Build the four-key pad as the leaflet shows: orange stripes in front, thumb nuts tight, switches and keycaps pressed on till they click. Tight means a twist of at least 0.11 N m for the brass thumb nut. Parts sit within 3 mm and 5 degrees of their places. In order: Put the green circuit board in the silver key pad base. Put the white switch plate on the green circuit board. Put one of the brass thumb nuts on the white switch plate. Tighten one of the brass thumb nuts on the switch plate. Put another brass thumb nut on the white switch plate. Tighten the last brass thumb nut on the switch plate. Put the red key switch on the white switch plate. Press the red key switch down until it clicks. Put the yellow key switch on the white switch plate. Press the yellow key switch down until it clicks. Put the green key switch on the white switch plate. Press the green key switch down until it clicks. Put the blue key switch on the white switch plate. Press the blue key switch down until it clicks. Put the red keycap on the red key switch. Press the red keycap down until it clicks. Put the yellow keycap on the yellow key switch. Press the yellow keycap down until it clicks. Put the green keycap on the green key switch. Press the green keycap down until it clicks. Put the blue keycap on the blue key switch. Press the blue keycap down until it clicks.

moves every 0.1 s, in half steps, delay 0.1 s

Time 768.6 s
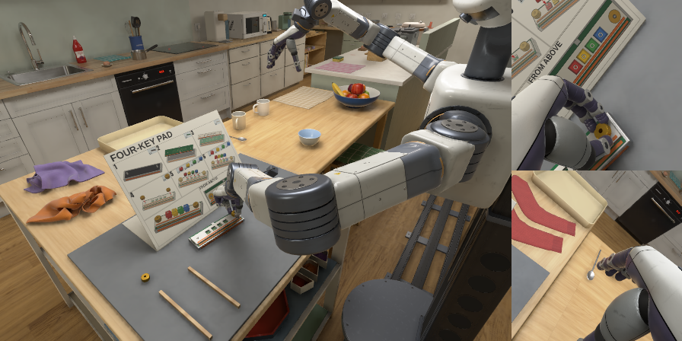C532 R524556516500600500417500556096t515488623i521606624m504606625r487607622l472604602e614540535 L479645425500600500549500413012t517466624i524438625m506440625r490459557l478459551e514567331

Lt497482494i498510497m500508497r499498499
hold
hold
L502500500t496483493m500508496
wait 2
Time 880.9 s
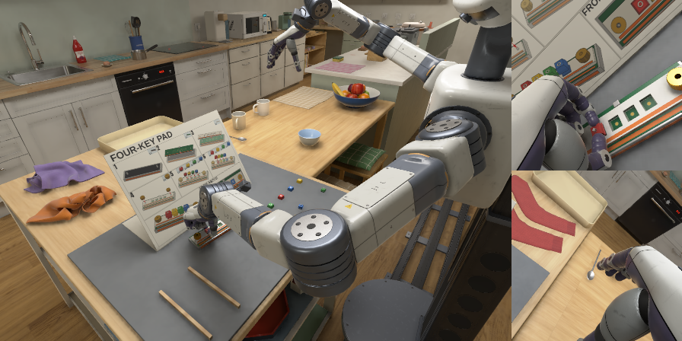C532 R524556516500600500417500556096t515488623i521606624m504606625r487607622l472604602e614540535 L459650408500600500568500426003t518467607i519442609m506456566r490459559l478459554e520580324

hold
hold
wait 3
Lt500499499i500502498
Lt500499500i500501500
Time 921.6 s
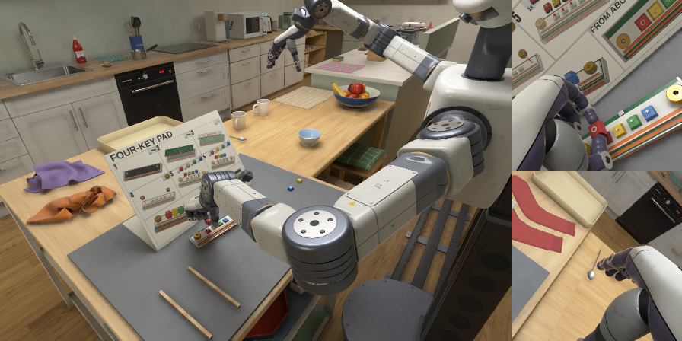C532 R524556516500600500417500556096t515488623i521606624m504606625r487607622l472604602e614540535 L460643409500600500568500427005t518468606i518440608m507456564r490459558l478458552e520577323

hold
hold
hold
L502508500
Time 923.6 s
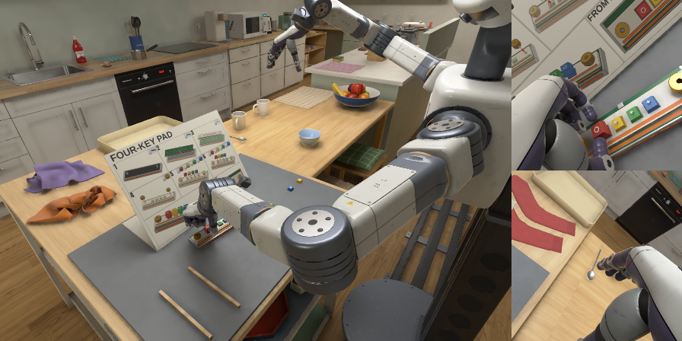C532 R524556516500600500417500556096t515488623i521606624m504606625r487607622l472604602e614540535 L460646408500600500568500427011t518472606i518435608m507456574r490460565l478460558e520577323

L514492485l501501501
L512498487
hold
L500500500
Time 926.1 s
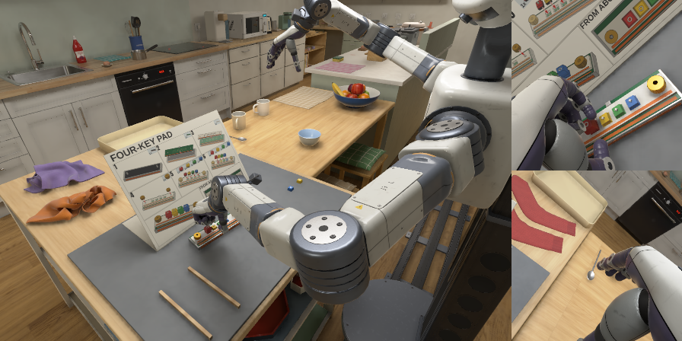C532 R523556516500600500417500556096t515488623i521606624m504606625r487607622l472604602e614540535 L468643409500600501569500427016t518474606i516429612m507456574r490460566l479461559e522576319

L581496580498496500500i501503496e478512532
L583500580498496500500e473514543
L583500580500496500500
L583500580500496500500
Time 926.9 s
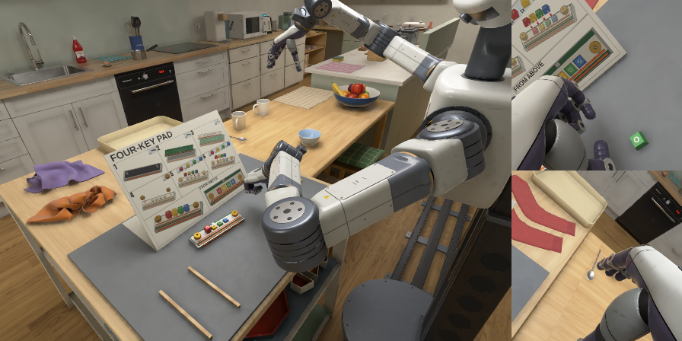C532 R524556516500600500417500556096t515488623i521606624m504606625r487607622l472604602e614540535 L503642441500600500573500431016t518475606i517431608m507456574r490460566l479461559e513585339

L583500580500496500500e482530603
L584500578500496500500e490534608
L583500580500496500500e495530612
L581502580500496500500e504530617
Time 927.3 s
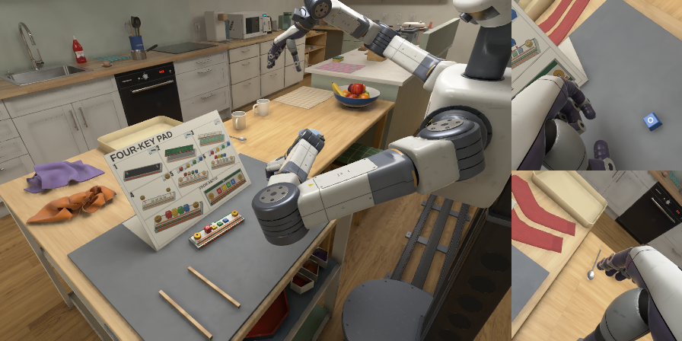C532 R524556516500600500417500556096t515488623i521606624m504606625r487607622l472604602e614540535 L520642458500600500575500434016t518475606i517431608m507456574r490460566l479461559e509591359

L578506575500496500500e511526612
L573514567500496500500
L556524553500496500500
L531534530
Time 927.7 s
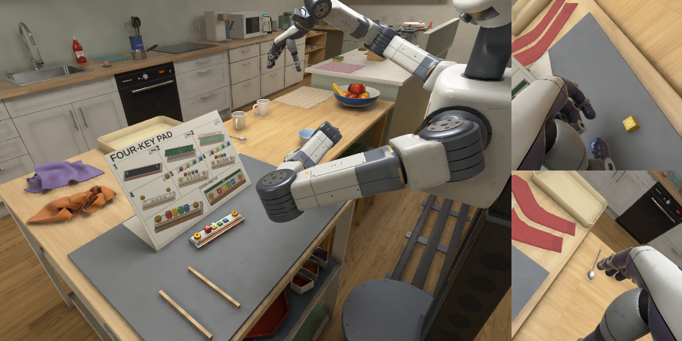C532 R524556516500600500417500556096t515488623i521606624m504606625r487607622l472604602e614540535 L535644472500600500577500436016t518475606i517431608m507456574r490460566l479461559e511597382

L511532509
hold
L500504500
hold
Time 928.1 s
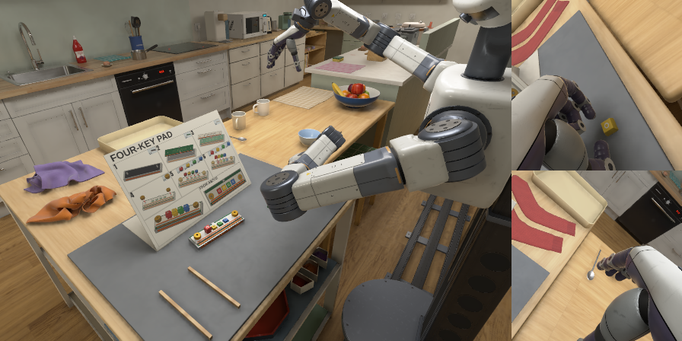C532 R524556516500600500417500556096t515488623i521606624m504606625r487607622l472604602e614540535 L538649475500600500577500437016t518475606i517431608m507456574r490460566l479461559e514601387

hold
L495514509
L492526517
L494534515
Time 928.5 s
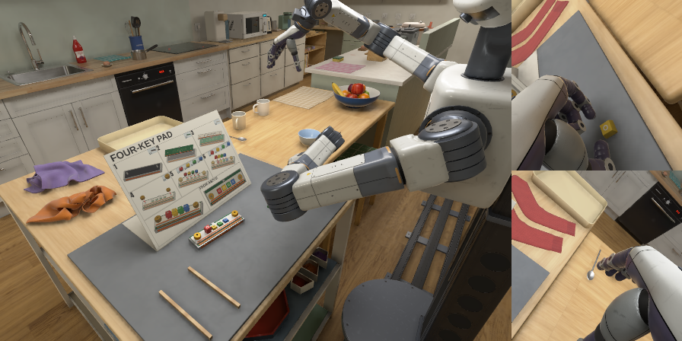C532 R524556516500600500417500556096t515488623i521606624m504606625r487607622l472604602e614540535 L537650476500600500577500437016t518475606i517431608m507456574r490460566l479461559e514602387

L497530506
L500520500
hold
hold
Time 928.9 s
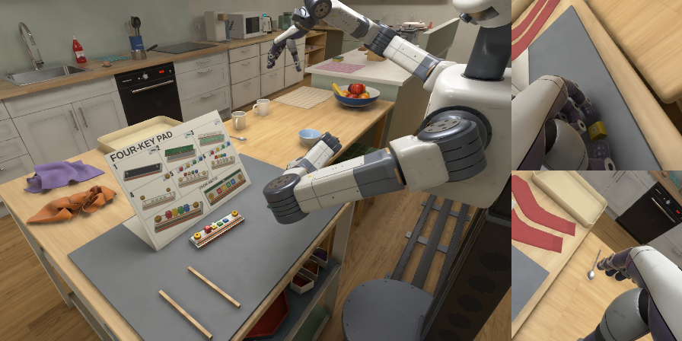C532 R524556516500600500417500556096t515488623i521606624m504606625r487607622l472604602e614540535 L537655477500600500577500436016t518475606i517431608m507456574r490460566l479461559e516604388

Lt500496500i501505500
hold
Li501505500
Lt500498500i500505500
Lt500498500i500505500
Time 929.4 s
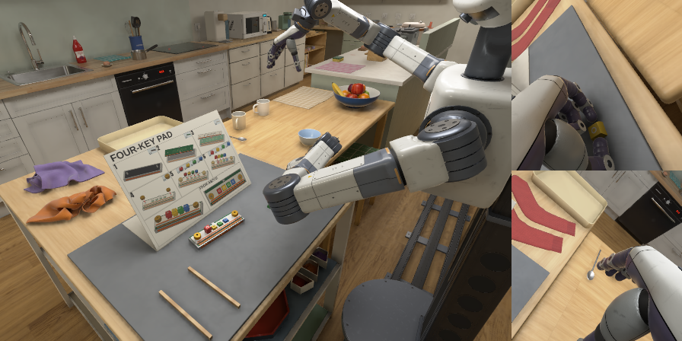C532 R524556516500600500417500556096t515488623i521606624m504606625r487607622l472604602e614540535 L537655477500600500577500436010t518471607i518436608m507456574r490460566l479461559e516604388

Lt500498500i500505500
Lt500497500i501505500
Lt500499500i500501500
L500502500t500499498i500502498
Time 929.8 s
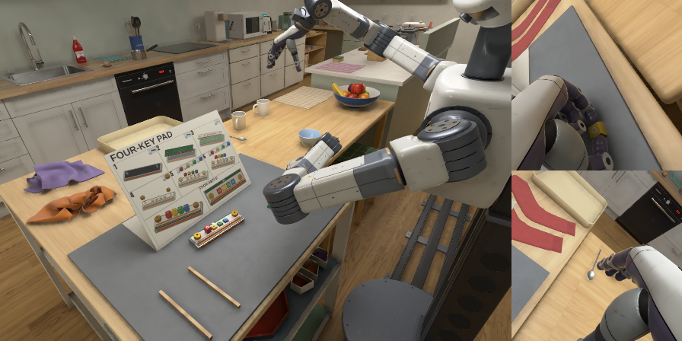C532 R524556516500600500417500556096t515488623i521606624m504606625r487607622l472604602e614540535 L537655477500600500577500436006t518469607i518440608m507456574r490460566l479461559e516604388

Lt500497497i500503497m500500497r500500497l500500498
Lt500497498l501500497
Lt500496499i501505499m500500497r500500497
Lm500500497r500500497l501499497
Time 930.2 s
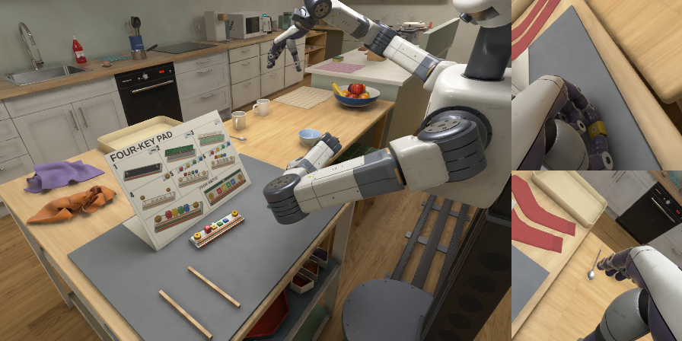C532 R524556516500600500417500556096t515488623i521606624m504606625r487607622l472604602e614540535 L537655477500600500577500436005t518469606i518440608m507456571r490460564l479461558e516604388

Li501506498m500500497r500500497
Lm500500497r500500497l500500498
Lm500500497l500500498
L500490500m500500497r499499498
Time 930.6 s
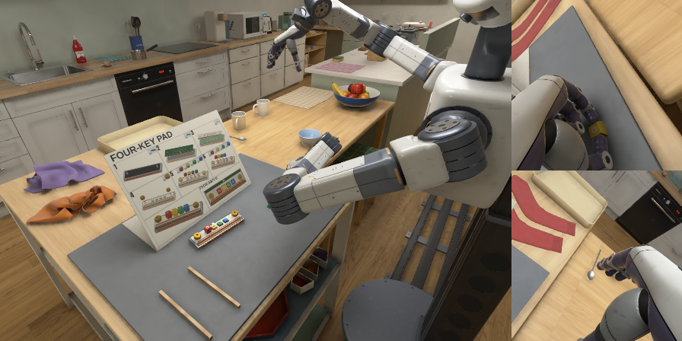C532 R524556516500600500417500556096t515488623i521606624m504606625r487607622l472604602e614540535 L537655477500600500577500436005t518468607i518440608m507456568r491460560l479460555e516604388

L500472500e491480505
L489450493
L474436477500502500500m500499499r500499499l500499499
L453442456
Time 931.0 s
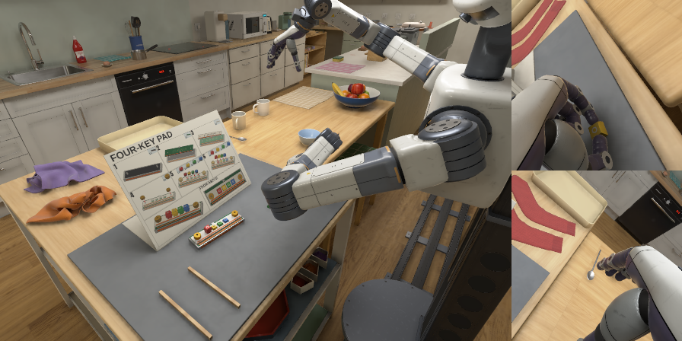C532 R524556516500600500417500556096t515488623i521606624m504606625r487607622l472604602e614540535 L536650477500600500577500436005t518469607i518440608m507456565r490460559l479460553e514601388

L433464440500504500500
L422486428498504500500r500498499e482470399
L416496424498506500500e488468392
L416500426e496470393
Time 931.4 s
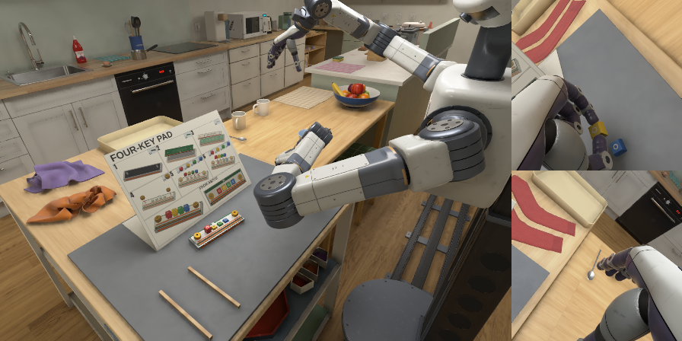C532 R524556516500600500417500556096t515488623i521606624m504606625r487607622l472604602e614540535 L524642466500600500576500435006t518469607i518440608m507455564r490459558l479459552e509595372

L416500426500504498500e504468396
L416500426500504500500e509468402
L414500424500504500500e515468407
L418500424500504500500e520474416
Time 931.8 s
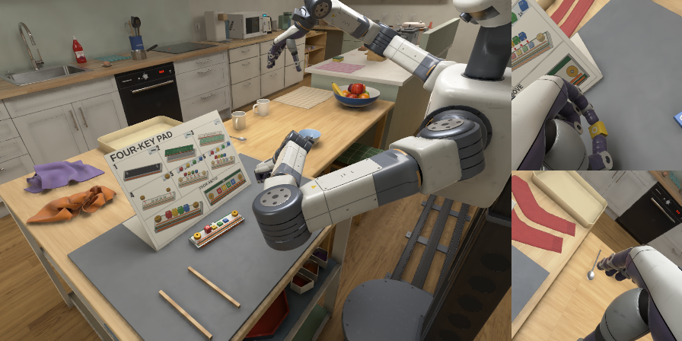C532 R524556516500600500417500556096t515488623i521606624m504606625r487607622l472604602e614540535 L506642450500600500574500432006t518469607i518440608m507455564r490457557l479459552e510588351

L416500424500504500500e521470422
L418502426500504500500
L416500426502504500500
L416500424502506500500
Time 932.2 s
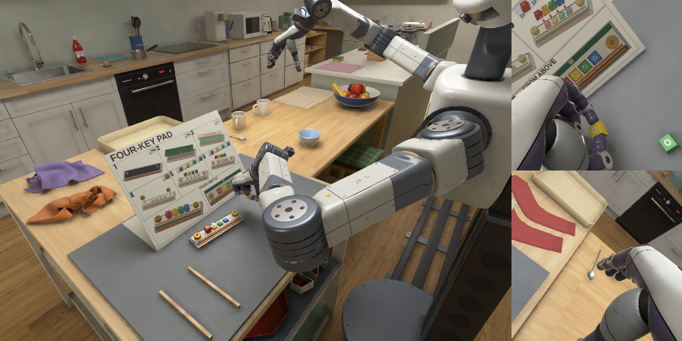C532 R524556516500600500417500556096t515488623i521606624m504606625r487607622l472604602e614540535 L489642435500600500571500430006t518469607i518440608m507455564r490457557l479459552e514582336

L416500424
L420500428500504500500
L427502435500504500500
L442508447
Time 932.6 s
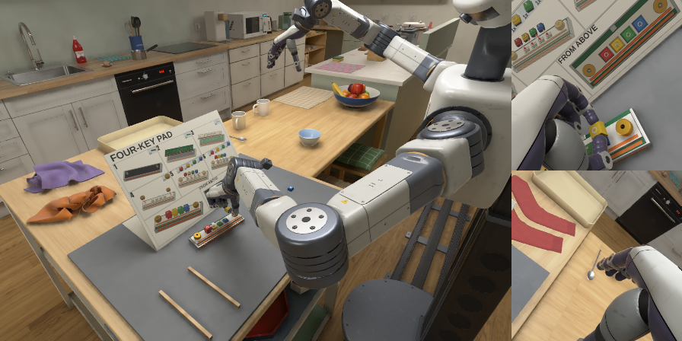C532 R524556516500600500417500556096t515488623i521606624m504606625r487607622l472604602e614540535 L472642420500600500569500428006t518469607i518440608m507455564r490457557l479459552e518579326

L460518465
L478518481
L493510493
hold
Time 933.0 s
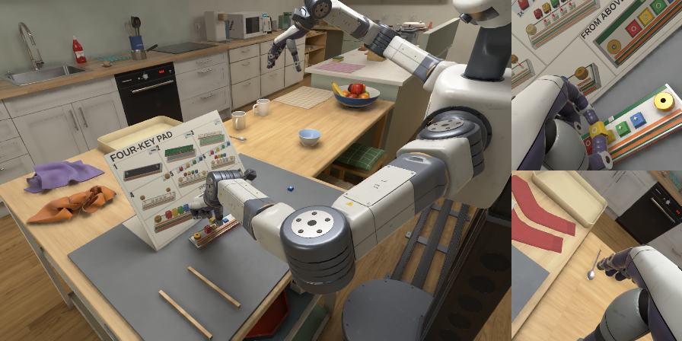C532 R524556516500600500417500556096t515488623i521606624m504606625r487607622l472604602e614540535 L463644412500600500568500427006t518469607i518440608m507455564r490457557l479459552e519578324

hold
hold
L502508500498502500500
L502514500
L502516500500502500500
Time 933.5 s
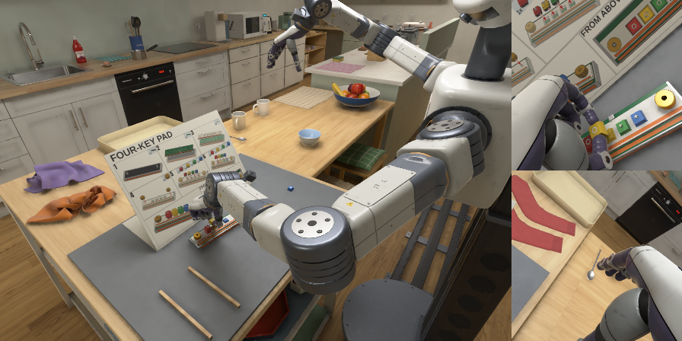C532 R524556516500600500417500556096t515488623i521606624m504606625r487607622l472604602e614540535 L463645412500600500568500426006t518469607i518440608m507455564r490457557l479459552e519578324

L500512500t500498498i501504498
L500508500t500499499i500501499
Lt500501500i500499500
Lt500504501i500497500
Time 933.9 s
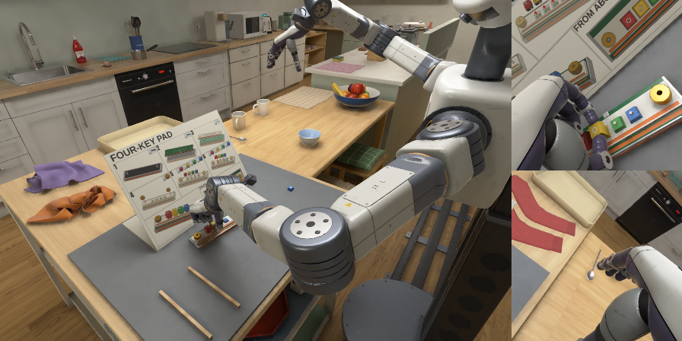C532 R524556516500600500417500556096t515488623i521606624m504606625r487607622l472604602e614540535 L463648412500600500567500426006t518469607i518440608m507455564r490457557l479459552e519579324

Lt500505500i500496500
hold
Lt499500500i499497500m500501504r500500502l500501502
Lt499498500m500500506l500501504
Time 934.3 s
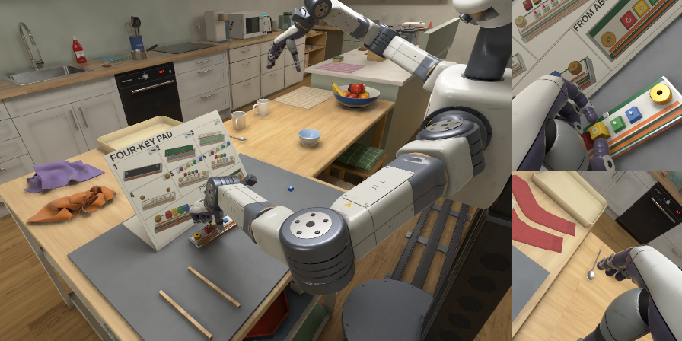C532 R524556516500600500417500556096t515488623i521606624m504606625r487607622l472604602e614540535 L463648412500600500567500426012t518473607i518436608m507455564r490457557l479459552e519579324

Lm500500506r500503504l500501503
L500498500t500499499m499500506r500501504
L500496500l500500502
L502486498i500500499r500500502e500488496
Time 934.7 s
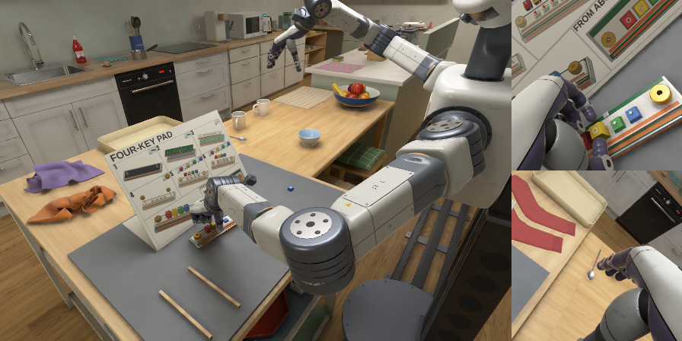C532 R524556516500600500417500556096t515488623i521606624m504606625r487607622l472604602e614540535 L463648412500600500567500426011t517471607i517435608m507456571r490459561l478460555e519579324

L507480495m500500501r500500502
L511482489r500500502l501500502
L514492485m500500501r500500502
L509498489
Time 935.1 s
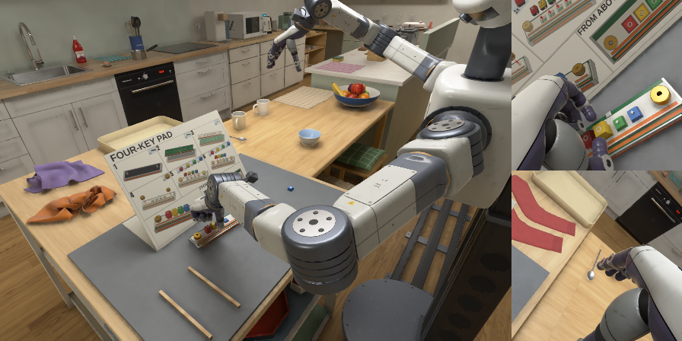C532 R524556516500600500417500556096t515488623i521606624m504606625r487607622l472604602e614540535 L464645411500600500567500426011t517471606i517434608m506456574r490459564l478460557e520577323

Lr500501501l500500501
Lr500501501l500501501
hold
hold
L502502496
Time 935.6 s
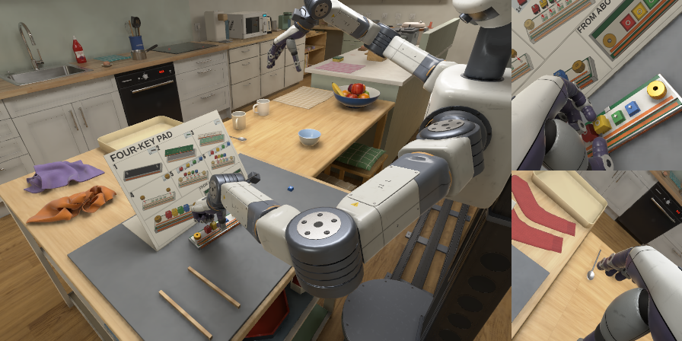C532 R524556516500600500417500556096t515488623i521606624m504606625r487607622l472604602e614540535 L466644409500600500567500426011t517471606i517434608m506456574r490460566l479461560e521577321

L505504493
L505508491
L505512493
L503516494
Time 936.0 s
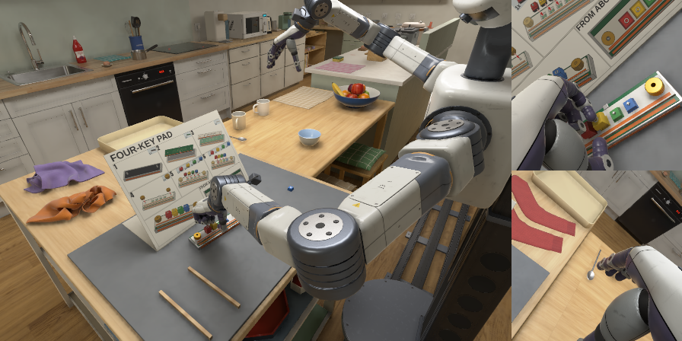C532 R524556516500600500417500556096t515488623i521606624m504606625r487607622l472604602e614540535 L466645408500600500567500426011t517471606i517434608m506456574r490460566l479461560e521576320

L502520496
L502526496
L503532494i500500502
hold
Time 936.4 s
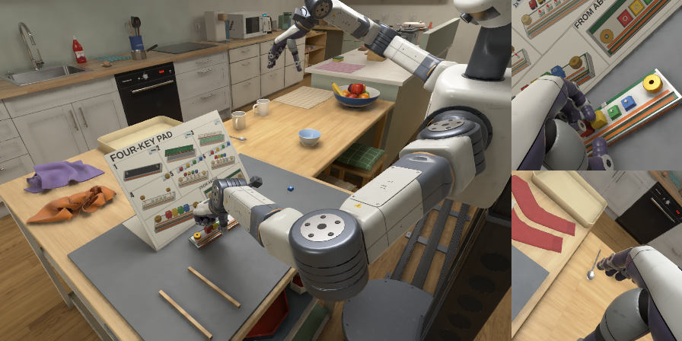C532 R524556516500600500417500556096t515488623i521606624m504606625r487607622l472604602e614540535 L466646408499600501567502426011t517471606i518435605m506456574r490460566l479461560e522577320

L505528493i499500504
Li499500505
Li499500506
hold
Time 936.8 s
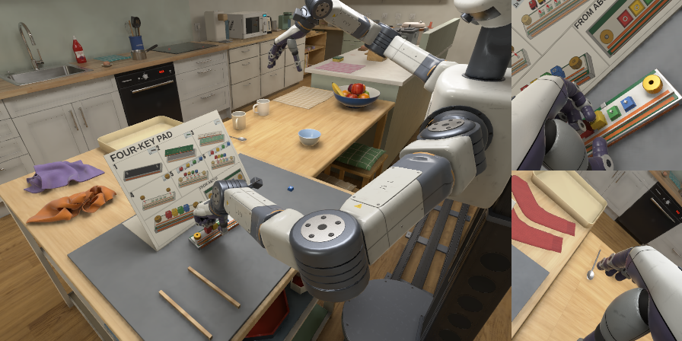C532 R524556516500600500417500556096t515488623i521606624m504606625r487607622l472604602e614540535 L466647409498600502567503426010t517471606i518436605m506456574r490460566l479461560e522577320

Li499498506
L505520493i499498506
L507502495i499497506
L521488507494498497500t500504500i498493506
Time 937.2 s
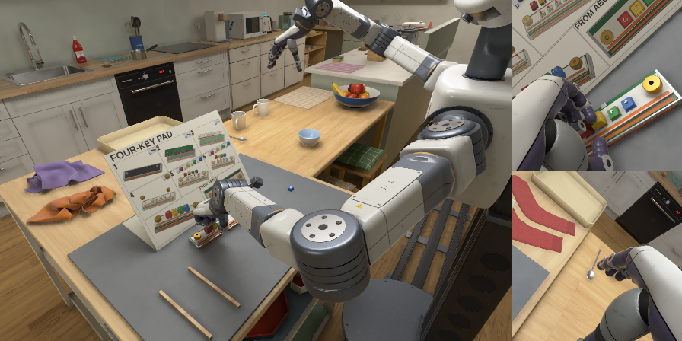C532 R524556516500600500417500556096t515488623i521606624m504606625r487607622l472604602e614540535 L467646408499600502567502426010t517471606i518436607m506456574r490460566l479461560e522577320

L545478529496496498500i499493504
L569478550498494498500t500503500i499494501
L581484564500492500500i501500497
L585494566500492500500i501502496
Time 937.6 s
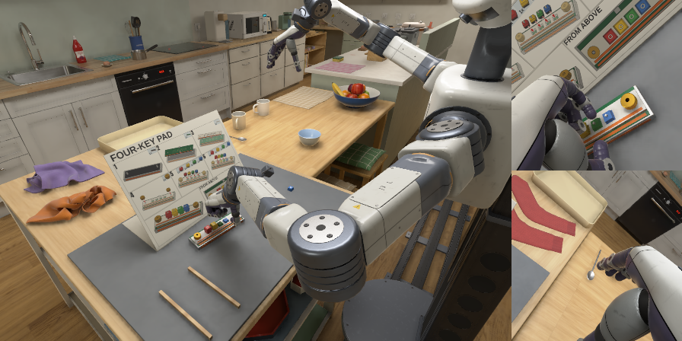C532 R524556516500600500417500556096t515488623i521606624m504606625r487607622l472604602e614540535 L477642415500600500570500428017t517475606i516428612m506456574r490460566l479461560e522577320

L587500568500492500500e475514541
L585502564498492500500i500501498e472516547
L587502566498492500500e471526557
L581506562500492500500
